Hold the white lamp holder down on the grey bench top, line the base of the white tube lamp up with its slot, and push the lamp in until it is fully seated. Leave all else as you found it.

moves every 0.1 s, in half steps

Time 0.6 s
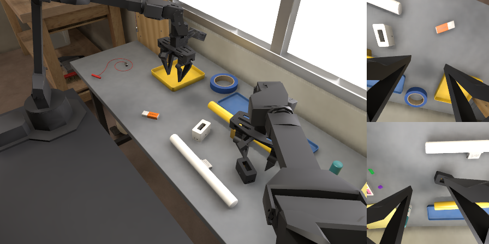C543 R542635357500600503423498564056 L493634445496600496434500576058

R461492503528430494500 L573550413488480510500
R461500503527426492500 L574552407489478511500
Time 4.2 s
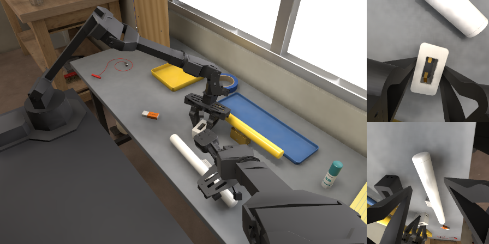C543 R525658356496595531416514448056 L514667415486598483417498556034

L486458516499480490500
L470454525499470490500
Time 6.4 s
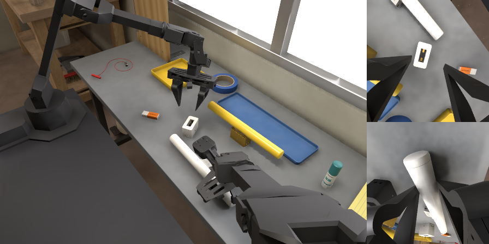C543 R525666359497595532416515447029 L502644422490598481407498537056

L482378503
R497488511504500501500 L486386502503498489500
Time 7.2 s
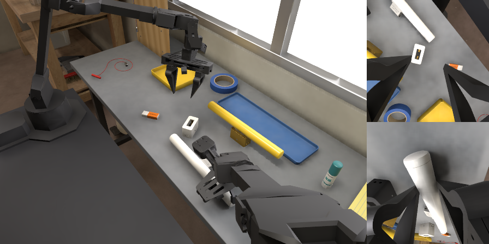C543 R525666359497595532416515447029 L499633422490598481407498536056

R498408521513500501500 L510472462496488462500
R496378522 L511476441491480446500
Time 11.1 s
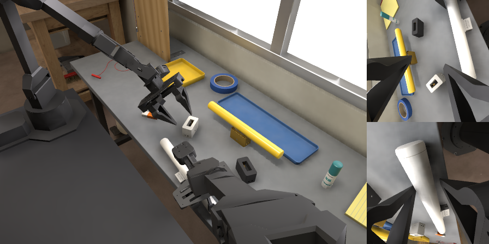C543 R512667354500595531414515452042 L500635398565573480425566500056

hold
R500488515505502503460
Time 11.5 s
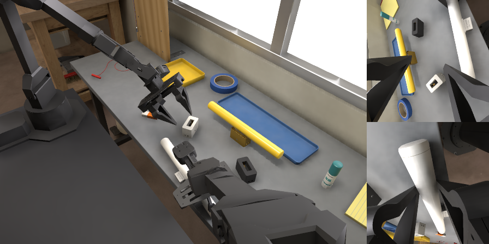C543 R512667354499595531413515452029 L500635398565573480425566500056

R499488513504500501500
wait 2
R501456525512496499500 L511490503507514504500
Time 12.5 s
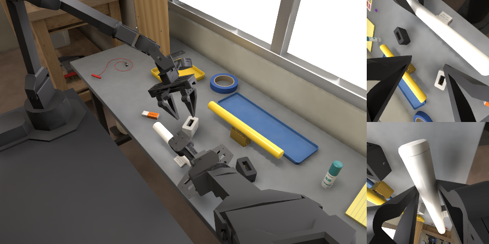C543 R516658366504585552426537444029 L502637401539587472424548543056

R522436616561450475500 L514494527516574529500
R521442619561446475500 L513494525512576528500
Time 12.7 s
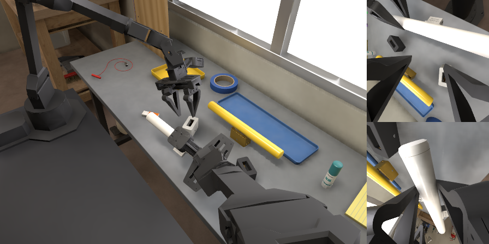C543 R518653374502576565437551442029 L502637403526592469431540560056

R518448617559442475500 L513492523507576525500
R517440620559440475500 L511490524503574524500
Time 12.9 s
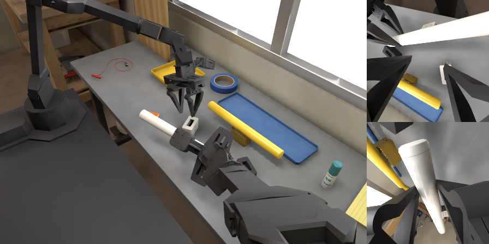C543 R519651383496566575450564441029 L503637404512594467443534575056

R514434618560438477500 L509490525500570523500
R516434618560438477500 L508490523497564519500
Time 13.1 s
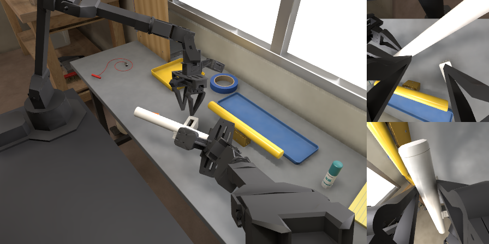C543 R520647392486554583464575445029 L503637406499594466456530584056

R513436613558436476500 L508490521496554516500
R513442604556438476500 L509490516497538511500
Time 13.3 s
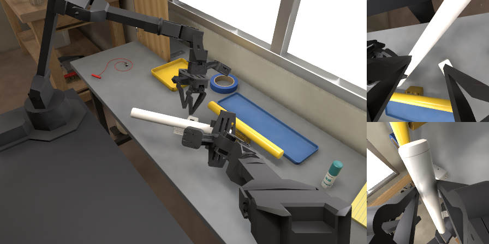C543 R521644400475543587479585452029 L503637407490593465467530590056

R511446592551442475500 L507490510497520505500
R513452577545448477500
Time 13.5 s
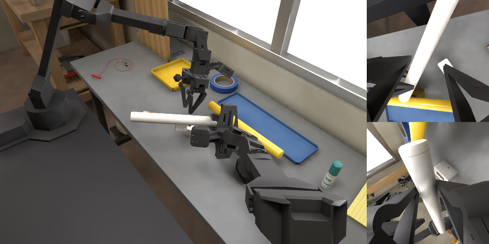C543 R522641407464534587491591460029 L503637408486593466472529591056

R513456561540456479500
R511464540529468486500
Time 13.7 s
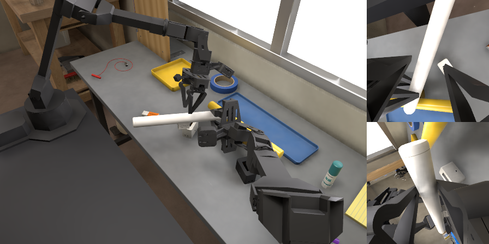C543 R523640411456529585501595468029 L503637408485593466472529591056

hold
hold
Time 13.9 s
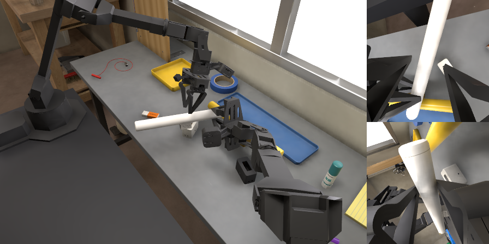C543 R523640412452527584504596472029 L503637408485593466472529591056

hold
hold
hold
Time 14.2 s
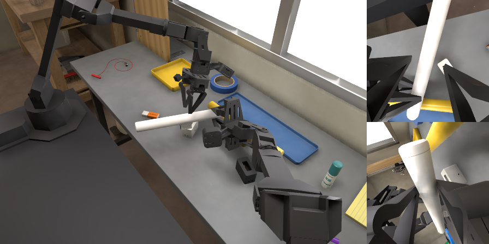C543 R523640413452527583505596472029 L503637408485593466472529591056

R502472506 L501500496496502499494
L494510487492502502486
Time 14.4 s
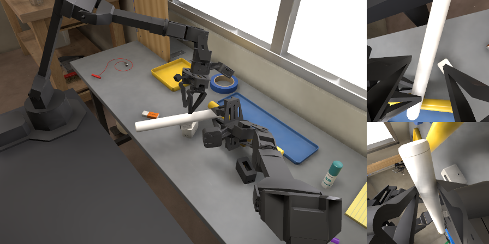C543 R523640413452527583505596472029 L503637408485593465472530591050

L490522480492502502500
L488530478492502502500
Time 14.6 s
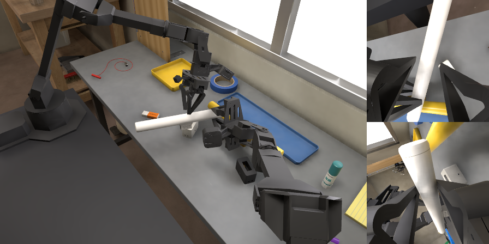C543 R523640413452527583505596472029 L502639407484592463472531591042

L492530477
L494526479
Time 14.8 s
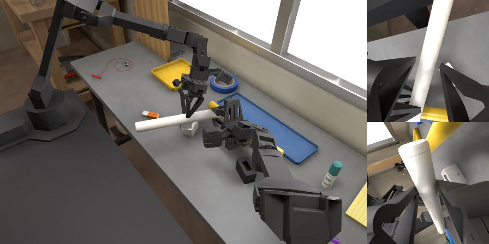C543 R523640413452527583505596472029 L502641405483591462472532590042

L495516483
hold
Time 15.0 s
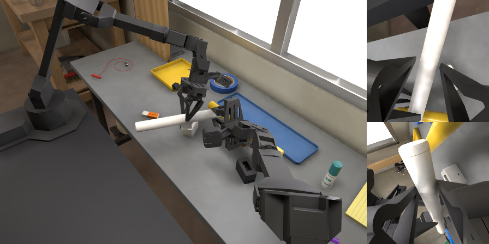C543 R523640413452527583505596472029 L501643404483591462472533590042

hold
hold
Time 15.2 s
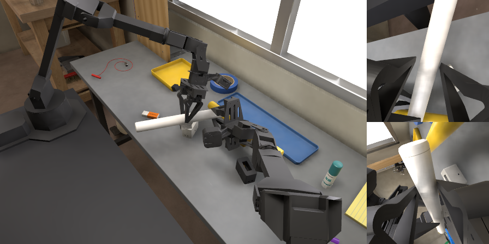C543 R523640413452527583505596472029 L501644404483591462472533590042

hold
L501496496499502498460
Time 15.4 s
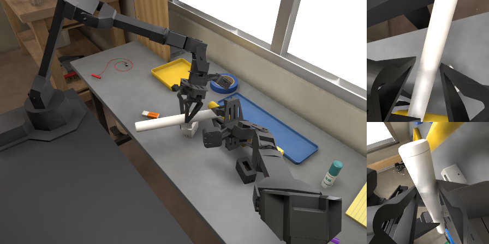C543 R523640413452527583505596472029 L501644404483591462472533590042

L501496496499502498460
L501496496499502498460
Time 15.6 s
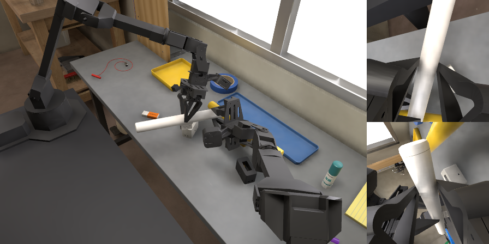C543 R523640413452527583505596472029 L501644404483591462472533590029

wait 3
R502472506504500501525
hold
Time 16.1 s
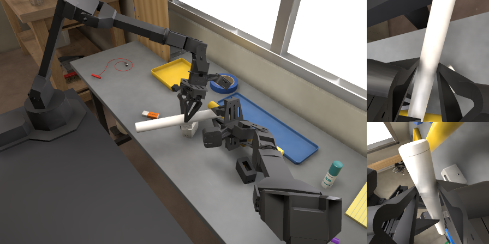C543 R523640413452527583505596472040 L501644404483591462472533590029

hold
hold
R508456500508502500500
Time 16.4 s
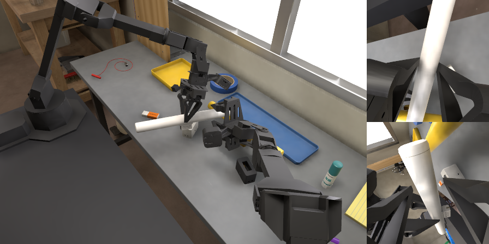C543 R523640413452527583505596472054 L501644404483591462473533590029

R519428486510502499500 L503494497499500498500
R532414474510504497500 L503482497499500496500
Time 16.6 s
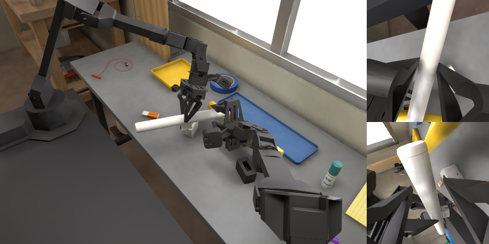C543 R524641412452527583505596471054 L501644404483591462473533590029

R548400472507508494500 L507466496499500490500
R548402480504510491464 L507460502502492491500
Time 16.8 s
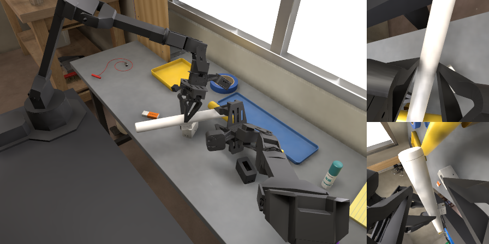C543 R526640409453529583505595470054 L501644404483591462473533591029

R540428489496510487500 L506462515507476494500
R516470500489508484500 L502462529512458497500
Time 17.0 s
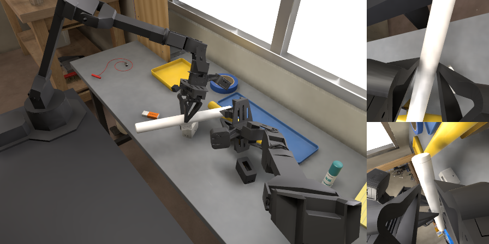C543 R530638408456532584507594467018 L501644404483591462469531590029

R486512510484504482500 L499462542516444500500
R453534519486498481500 L497462549519434501500
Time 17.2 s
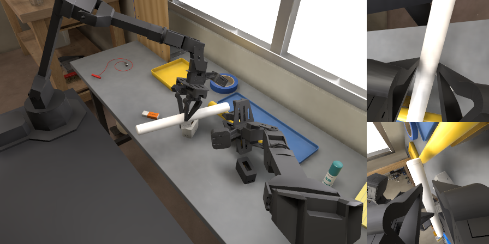C543 R531641407459539582510592461018 L500644407486592464456527586029

R425546523489492482500 L498464551521428500500
R412560520492488486500 L496466551521426500500
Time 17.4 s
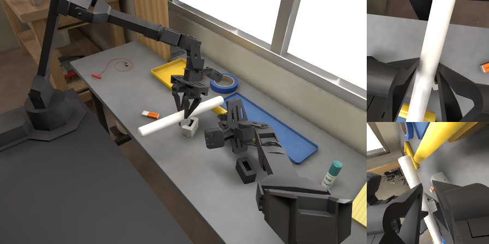C543 R526645409460545580514589457018 L499645410489594467440520577029

R414550518497486488500 L495466549518426499500
R426536517502488493500 L495466547516432498500
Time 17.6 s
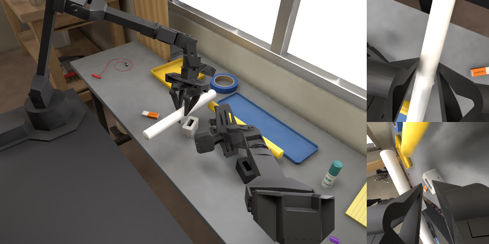C543 R519651409459548577519588455018 L498645414492595471425514564029

R441522519505490495500 L497466542513438496500
R459508518507492496500 L500464535510452493500
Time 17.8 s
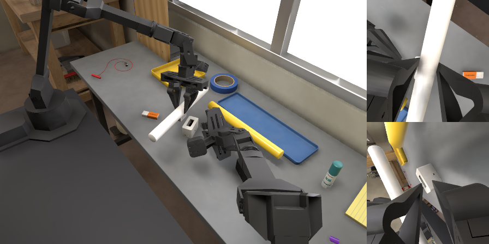C543 R514655410457549576522587456018 L497645417495596474414510550029

L503464524
hold
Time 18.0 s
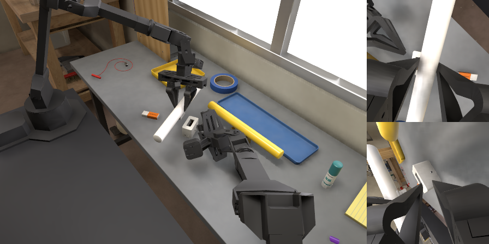C543 R512657411456549575523587457018 L497645419497597475409508541029

R497480511
hold
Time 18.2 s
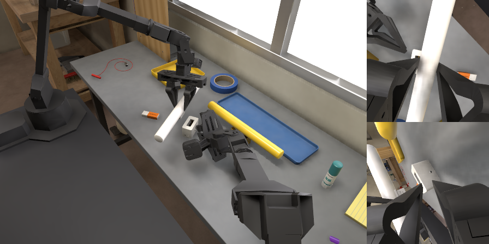C543 R511657411456549575524587457018 L497645419498597476409508540029

hold
R493478512
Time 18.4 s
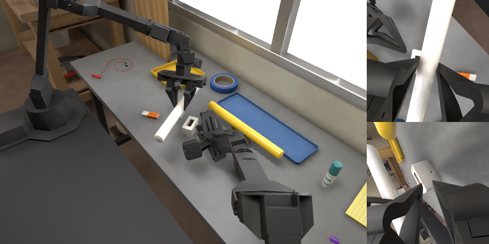C543 R511657411456549575524587457018 L497645419498597476409508540029

R485478514 L509466504502498491500
R480482516 L519480503502498493500
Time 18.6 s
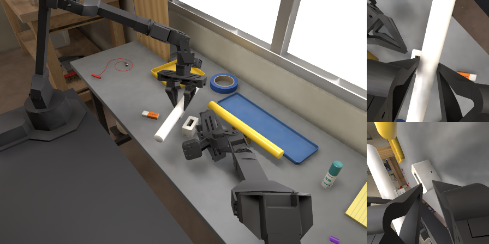C543 R511657411456549575524587457018 L497645419498597476409508540029

R477484515504500501500 L534496501501500496500
R481486514 L546508500
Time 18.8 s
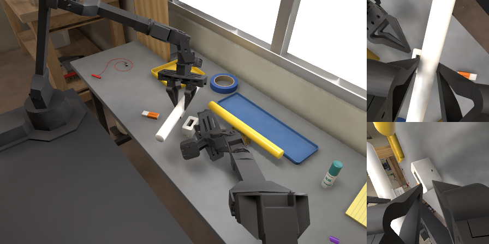C543 R509658412455549575524587457018 L498645420499597476408509539029

R487486512 L547522497500500500500
R493486512 L545524498
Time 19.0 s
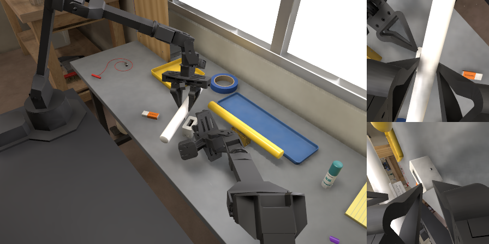C543 R508659412455549575524587457018 L501647420498597476408508539029

R496486509502502501500 L541520497499500498500
R497504505500502500500 L531514498
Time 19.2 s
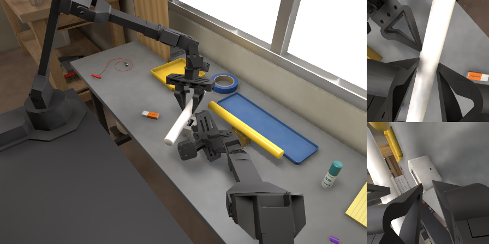C543 R508659412455549575524587457018 L504650420498597476408508539029

R498522501496500501500 L522508498
R498528499 L518502497
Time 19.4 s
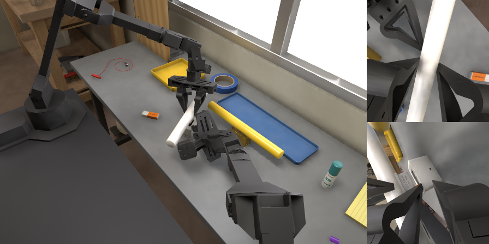C543 R508659413455549575523587457018 L505651420497597476408507539029

R497526497496500499500
hold
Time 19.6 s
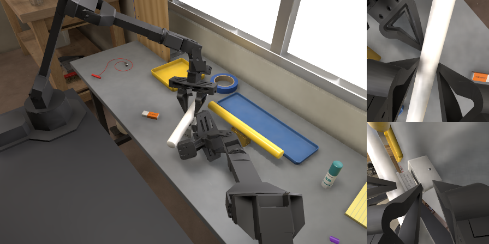C543 R508659413455549575523587457019 L505652420497597476408507539029

hold
hold
L515472500499500490500
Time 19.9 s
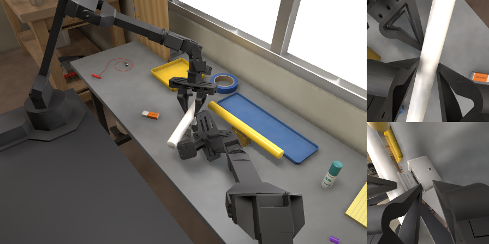C543 R508659413455549575522587457019 L505652420497597476408507539029

L515460502498500486500
L513460503
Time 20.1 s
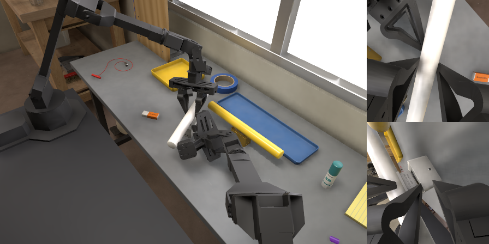C543 R508659413455549575522587457019 L506652420498597475408508539029

L509466504
L503484503500500492500
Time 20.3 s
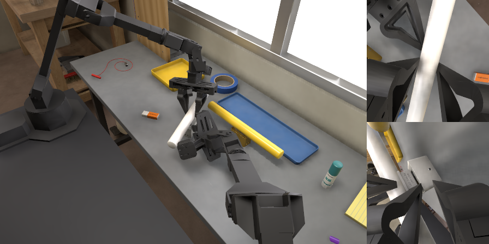C543 R508659413455549575523587457019 L506653420498597475408508539029

L499504504499502496500
L499512502
